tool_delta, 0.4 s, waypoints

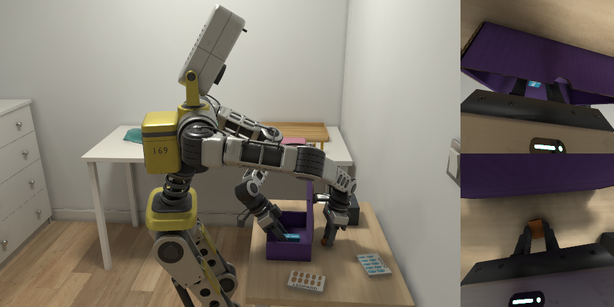R 306 768 1183, -20 98 -1, -5 0 100, 24. L 158 747 1178, 59 81 -5, 9 0 100, 33. Base. Camera 1543, -1 35 94, 100 3 0

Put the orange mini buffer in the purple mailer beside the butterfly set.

R500500500500500500499 L489500485501501500500 B500500500
